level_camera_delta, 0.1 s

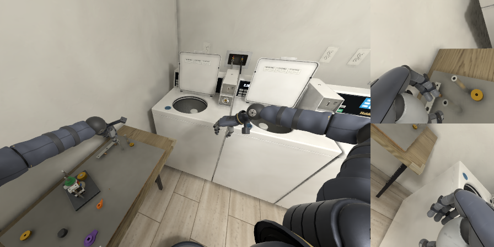R 209 497 493, 3 99 13, -90 -3 44, 39, tips 15 19 125, 21 74 126, 4 74 125, -12 74 122, -28 76 110. L -401 522 482, -1 100 3, 48 3 -88, 23, tips 15 -28 124, 23 -66 126, 6 -65 125, -10 -40 66, -22 -39 60. Base. Camera 1510, 0 65 76, 100 0 0

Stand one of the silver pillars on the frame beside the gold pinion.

R500500500500500500501t500500500i500501500m500500500r500500500l500500500 L504503507500506501499t500500500m500500500r500500500l500500500 B500500500
